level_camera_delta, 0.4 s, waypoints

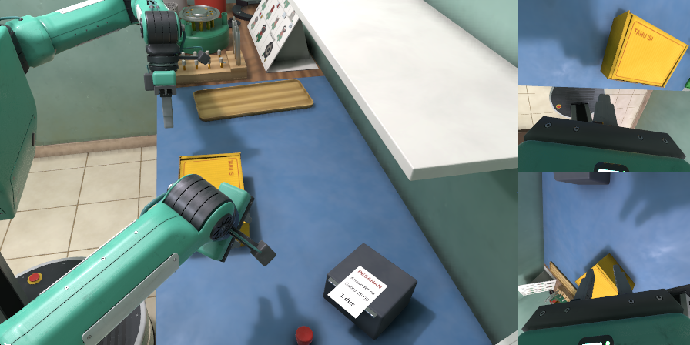R -31 562 502, 22 81 55, -42 58 -69, 36. L -206 555 829, 1 94 -34, 19 -33 -92, 0. Base. Camera 706, 0 65 76, 100 -1 0

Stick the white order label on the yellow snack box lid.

R621505403523534471500 L500500500500500500500 B500500500
